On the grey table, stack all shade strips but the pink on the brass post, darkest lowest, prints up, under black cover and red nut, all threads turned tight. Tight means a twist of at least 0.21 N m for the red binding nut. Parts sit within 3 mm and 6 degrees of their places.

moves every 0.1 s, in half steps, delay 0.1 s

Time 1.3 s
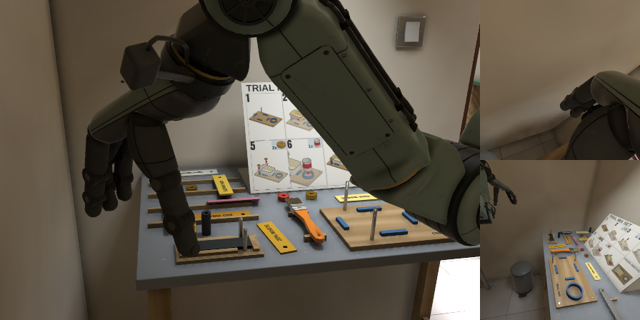C519 R473554356500600500422500562115t519487648i527625649m505626650r484626645e560551368

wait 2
Ri501500500m501500500r500488501
Ri502500500m502500500r500451492
Ri503500500m502500500r502430465
Rm502500500r503442438
Rr503474446
hold
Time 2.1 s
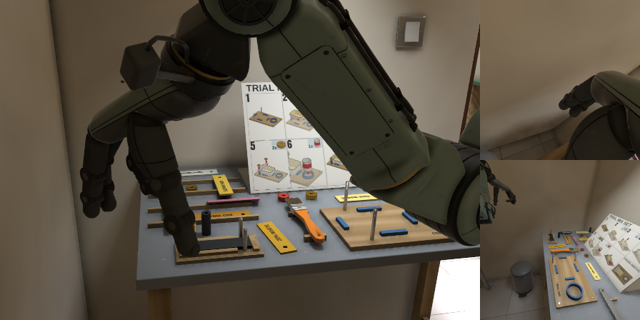C519 R473554356500600500422500562115t519487647i530625649m508626650r486549596e560551368

Rr500500492
Ri500499500
R508514511t500504501i500494501m500496500
R523534530t500507501i500491501m500493500
R540556547t500509501i500489500m500490500
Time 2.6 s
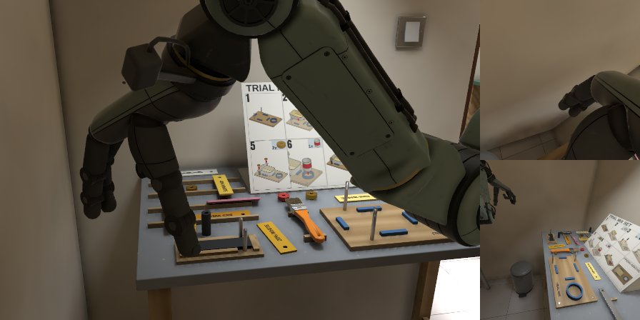C519 R474556357500600500422500562114t520489648i530620650m508623650r486548580e562555371

R554570559499500501500t500510500i500490500m500490500
R560570562t500510500i500490500m500489500
R560564556t500511500i500490500m500489500
R549550542t500511500i500489500m500489500
R532532527t500511500i500490500m500490500
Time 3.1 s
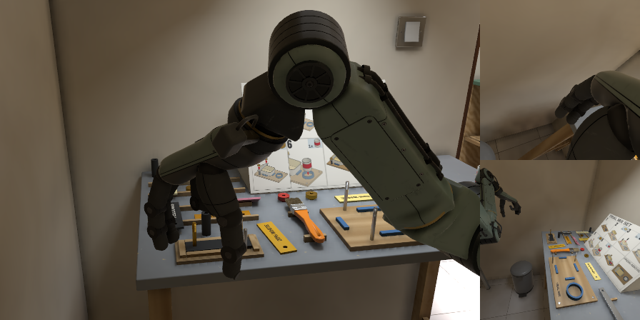C519 R489574373499600499422500562080t520506649i530603650m508606650r486548580e579572382

R515516513t500511500i500490500m500490500
R504506504t500510500i500490500m500489500
Rt500510500i500495500m500494500
Rt500502500i500496500m500495500
Rt500502500m500496500
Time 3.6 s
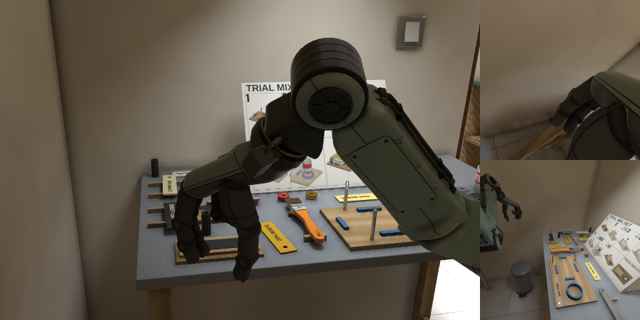C519 R492577375499600499422500562050t520522649i530589650m508592650r486548580e582574383

Rm500499500
Rt500507499i500496499m500497499r500500498 B500500503
Rt500502500i501500500m500499500r500500499 B500500512
Rt500501500 B500500526
R501500499500498500500i500502500r500500501 B500500539
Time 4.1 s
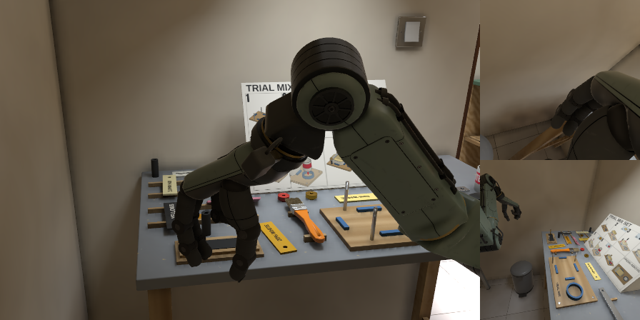C519 R492577371499600499420500560043t520525648i531586650m508588650r487548579e582574381

R501500496 B500500548
R500500497500500500500 B500500553
B500500554
B500500551
B500500544
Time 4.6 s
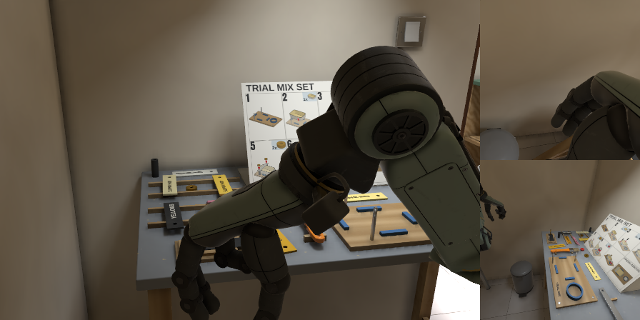C519 R498577345500600499411500545044t520525649i530588650m508588650r486548580e584574370

B500500533
B500500520
R500498503 B502500505
B510500490
R499500504 B522499477
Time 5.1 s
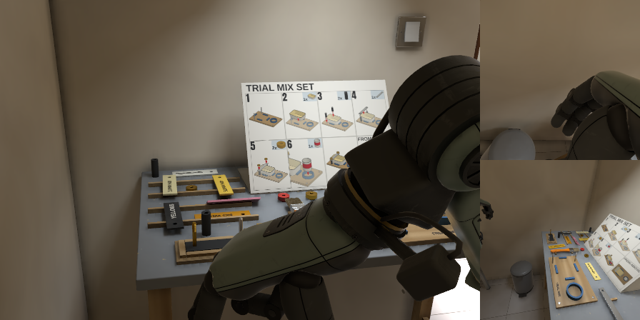C519 R503577330499600499407500536044t520525649i530588650m508588650r486548580e584574365

B535499465
R490504507 B544498458
B550498452
R499500504 B552498450
B551498451
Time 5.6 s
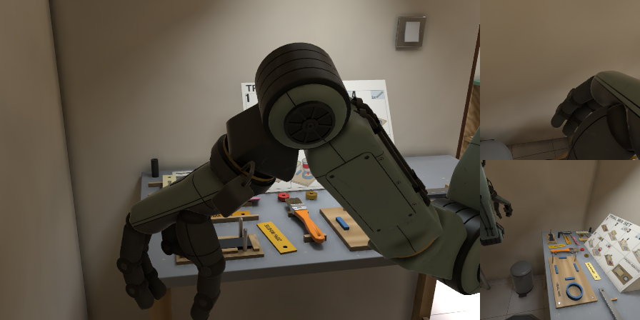C519 R478577359500600499412500548044t520525649i530588650m508588650r486548580e565574381

B547498455
B538498463
B527499474
R506496494 B514500488
R507496490 B504500495
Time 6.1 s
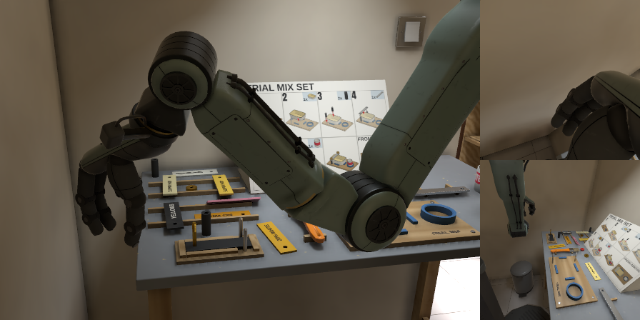C519 R453577397500600498421501561044t520525649i530588650m508588650r486548580e543574405

B499500491
B499500482
B500500473
R498502507 B500500464
B499500457
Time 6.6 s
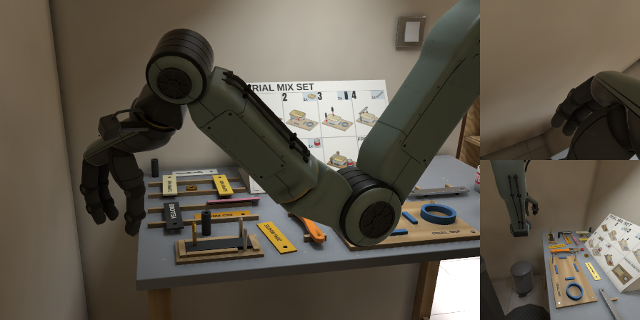C519 R454577404499600499424500565044t520525649i530588650m508588650r486548580e543574408

B499500451
B500500446
R500498503 B500500441
R499500504 B500500438
B499500435
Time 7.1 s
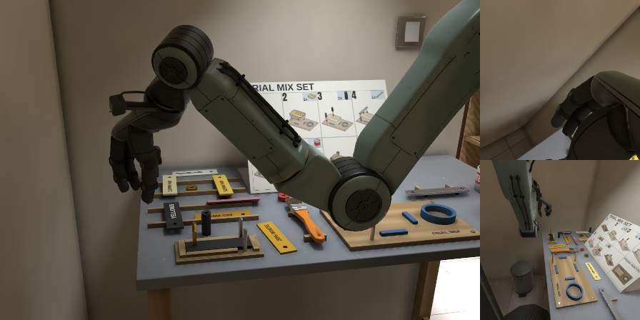C519 R455577434499600499438500579044t520525649i530588650m508588650r486548580e544574421

B499500435
B500500435
B500500437
B500500440
B500500444
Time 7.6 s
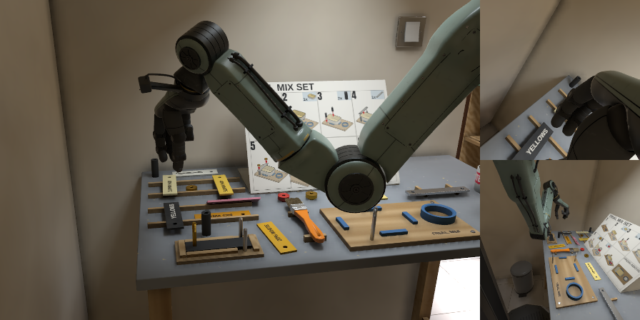C519 R467577475499600499462500592044t520525649i530588650m508588650r486548580e550574440

B499500449
B499500455
B500500463
B500500471
B500500479
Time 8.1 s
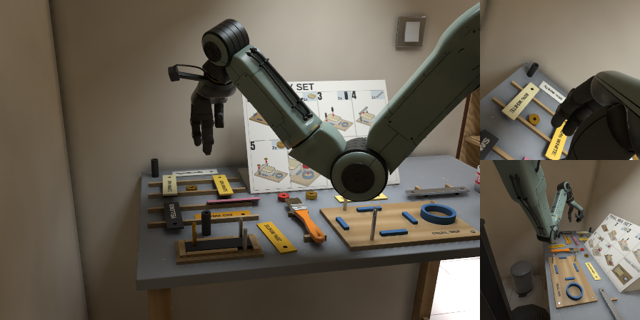C519 R480577497499600500477500597044t520525649i530588650m508588650r486548580e555574448

R499500499 B500500487
R499500496
hold
hold
hold
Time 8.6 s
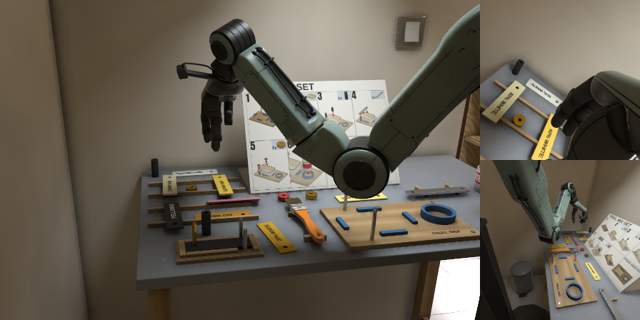C519 R484577502499600500481500598044t520525649i530588650m508588650r486548580e556574450

hold
R500498500
R500492500e500492500
R500480500e500480500
R500466500e500468500
R501456499e499460501
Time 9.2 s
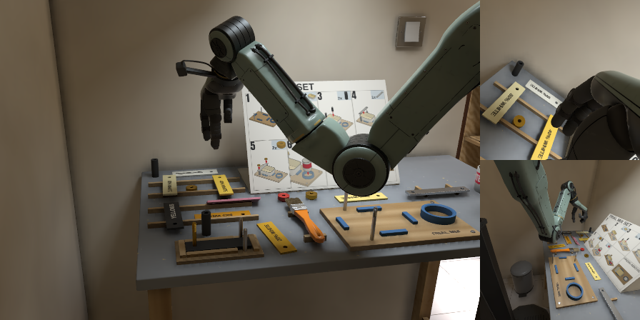C519 R483574502499600500481500598044t520525649i530588650m508588650r486548580e556570450

R501448499e496456501
R500454500e499458501
R500458500e499458501
R501462501e500460500
R501460501e501460501
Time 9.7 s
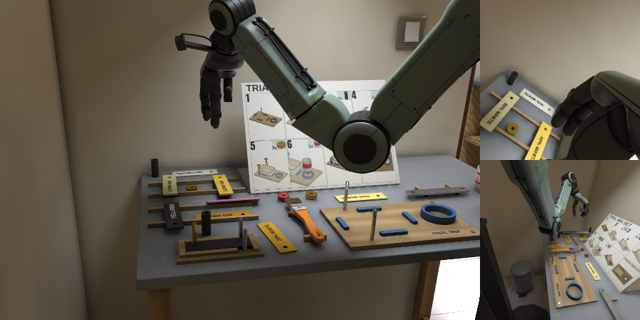C519 R483562502499600500481500598044t520525649i530588650m508588650r486548580e555560450

R501460501e500460500
R500460500e500460500
R500460500e500460500
R500460500e500460500
R500462500e501460499
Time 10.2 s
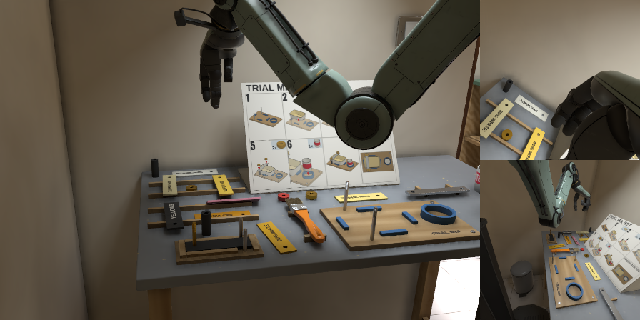C519 R483551502499600500481500598044t520525649i530588650m508588650r486548580e555549450

R500460500e500460500
R500462500e500460500
R500460500e500460500
R500464500e501462499
R501474499e506466497
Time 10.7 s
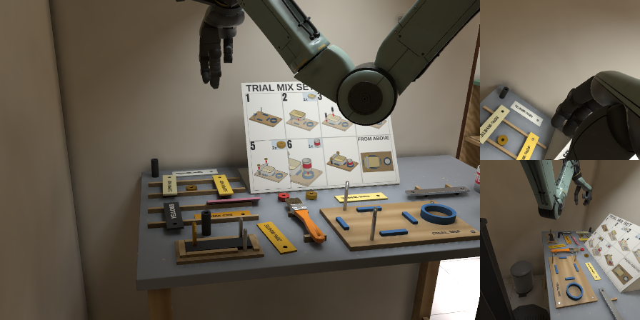C519 R483539502499600500481500598044t520525649i530588650m508588650r486548580e556536450

R501488499e506480497
R500496500
hold
hold
hold
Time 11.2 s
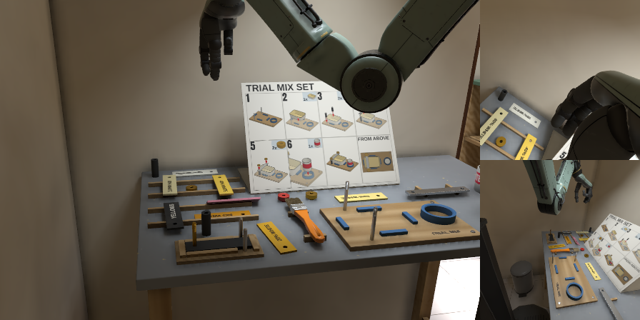C519 R483537502499600500481500598044t520525649i530588650m508588650r486548580e556533450

R503502497
R514526492
R527552488
R537576481
R546592475500500503500
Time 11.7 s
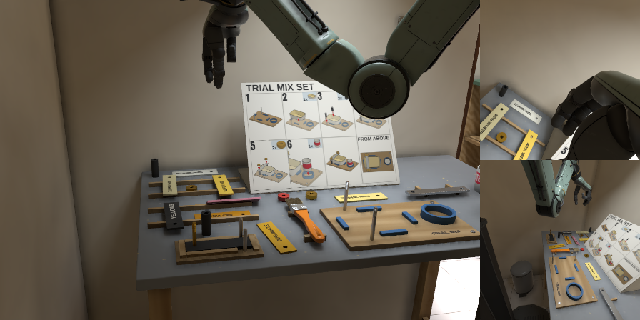C519 R487545500499600500481500598044t520525649i530588650m508588650r486548580e565539446

R551604473
R554606473
R554608473
R551606473499502501500
R546594475
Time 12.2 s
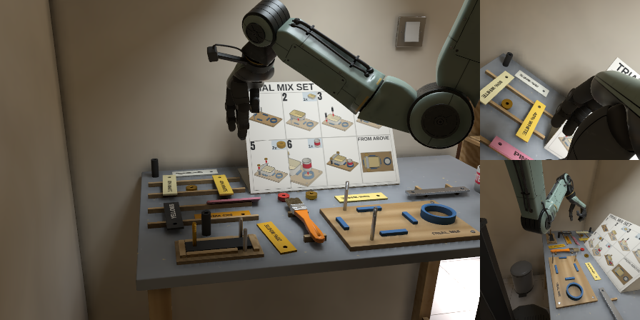C519 R500571494498600500481500598044t520525649i530588650m508588650r486548580e586547438

R540580481
R529558486
R517536492
R509516495
hold
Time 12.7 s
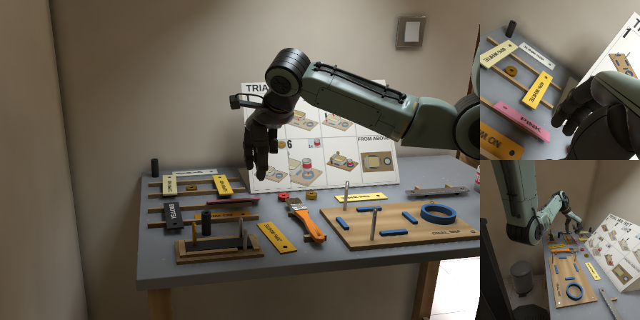C519 R509590489498600499482500598044t520525649i530588650m508588650r486548580e601549432

hold
hold
R490512507510498502500
R477528514520498503500
R469540516528500503500
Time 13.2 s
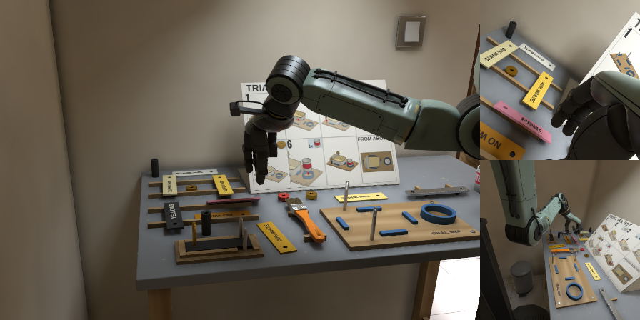C519 R507593490496600506481493598044t520525649i530588650m508588650r486548580e601549432

R464546521531502503500
R469552516528500503500
R476554512523498503500
R487552507514500503500
R494544503
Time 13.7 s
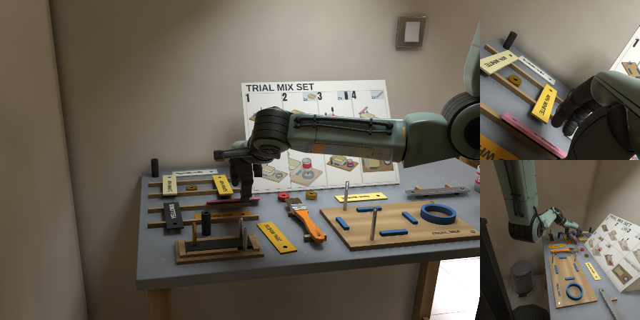C519 R500607495495596528482471594044t520525649i530588650m508588650r486548580e596548433

R497530500
R500516500
R500510500
hold
R501510501
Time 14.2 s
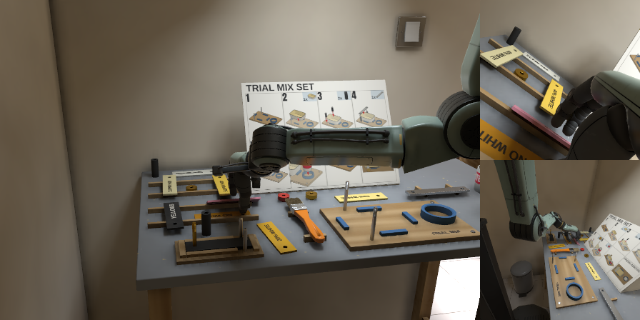C519 R499611495494596528482471594043t519526648i530588650m508588650r486548580e595548433

Rt501497501
R503510503
hold
R503510503t502496501
R507510504
R513508504
R517508506t500496500
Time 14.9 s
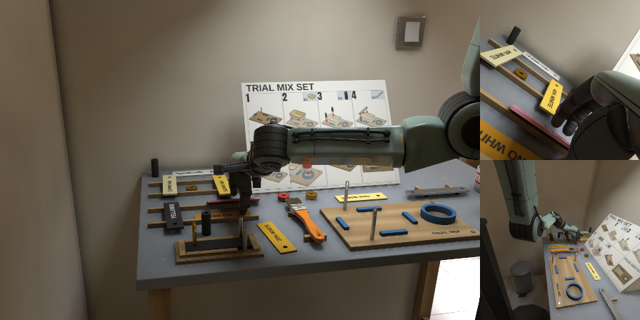C519 R500611495494596528482472594043t521525649i530588650m508588650r486548580e595548433

R520508506
R521506505
R523506503t496496501
R521504505
R521504505t495496501
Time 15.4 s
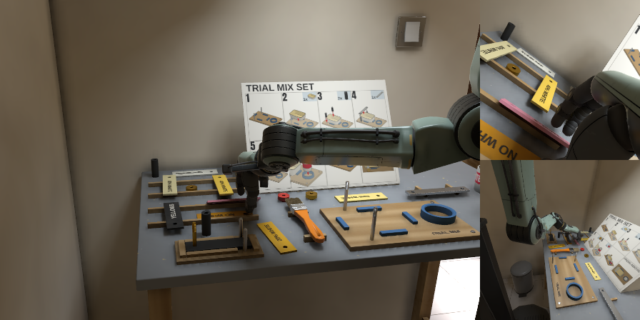C519 R505611496494596528482471594044t522525649i530588650m508588650r486548580e600549432

R521506505t495496500
R520506503
R520506503
R520504503
R521504505
